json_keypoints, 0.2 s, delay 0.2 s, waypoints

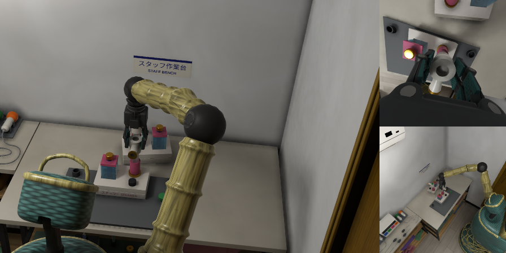R 759 -142 218, 0 0 -100, -7 -100 0, 47. Camera -860 -258 1481, 81 -4 -59, 0 -100 7
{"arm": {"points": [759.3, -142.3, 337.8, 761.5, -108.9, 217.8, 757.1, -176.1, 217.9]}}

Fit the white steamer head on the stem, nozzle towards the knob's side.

{"arm": {"points": [759.0, -141.6, 316.6, 761.0, -113.0, 196.6, 757.3, -170.6, 196.6]}}
